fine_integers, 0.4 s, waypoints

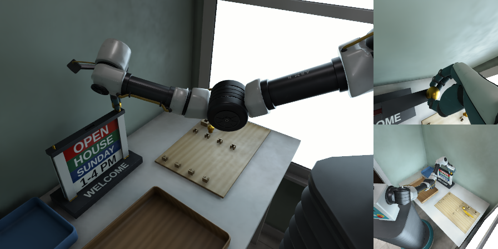R 572 -524 256, 0 0 -100, 13 -99 0, 22, tips 13 28 124, 24 64 125, 6 65 124, -10 40 58, -21 39 53. Base. Camera 438 218 698, -11 -81 -58, -99 11 3
57216,-52353,25622,-31308,-2048,-9,2155,1347,2790,12398,2430,6436,12522,599,6453,12445,-970,4039,5843,-2120,3944,5316,0,0,0

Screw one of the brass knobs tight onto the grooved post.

57199,-52352,25606,-31372,976,109,751,1688,3737,12154,2264,5882,12386,574,6140,12342,-969,4161,5607,-2136,4090,5159,10,12,3
